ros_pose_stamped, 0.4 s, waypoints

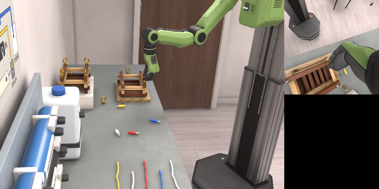R 592 -167 130, 15 -55 -82, -21 80 -57, 4, tips 16 37 125, 20 57 126, 4 54 126, -10 40 66. Base. Camera 1399 1189 784, -45 -78 -43, -87 48 5
pose: {position: {x: 0.5921, y: -0.1668, z: 0.1298}, orientation: {x: -0.121, y: 0.947, z: -0.294, w: 0.040}}
gripper: {position: 0.0036}
thumb: {thumb_x: 0.0158, thumb_y: 0.0372, thumb_z: 0.1250}
index: {index_x: 0.0204, index_y: 0.0572, index_z: 0.1261}
middle: {middle_x: 0.0044, middle_y: 0.0544, middle_z: 0.1257}
ring: {ring_x: -0.0101, ring_y: 0.0404, ring_z: 0.0658}
base: {forward: 0.0000, left: 0.0000, turn_left: 0.000}

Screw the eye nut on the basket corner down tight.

pose: {position: {x: 0.5960, y: -0.1661, z: 0.1277}, orientation: {x: 0.291, y: 0.905, z: -0.292, w: -0.101}}
gripper: {position: 0.0004}
thumb: {thumb_x: 0.0145, thumb_y: 0.0569, thumb_z: 0.1173}
index: {index_x: 0.0200, index_y: 0.0470, index_z: 0.1225}
middle: {middle_x: 0.0047, middle_y: 0.0485, middle_z: 0.1232}
ring: {ring_x: -0.0100, ring_y: 0.0404, ring_z: 0.0659}
base: {forward: 0.0000, left: 0.0000, turn_left: -0.001}
